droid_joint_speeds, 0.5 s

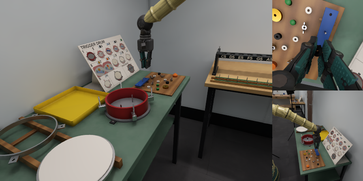R joints 136 15 -1 78 -12 -56 -92, 867 -400 119, 1 0 -100, 100 -5 1, 14. Torso joints 528. Base. Camera 490 482 417, 41 -80 -44, -90 -43 -6

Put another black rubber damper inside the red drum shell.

[0.06, -0.24, 0.14, 0.20, 0.08, 0.11, 0.25, 1.00, 0.000, 0.000, 0.000, 0.000]
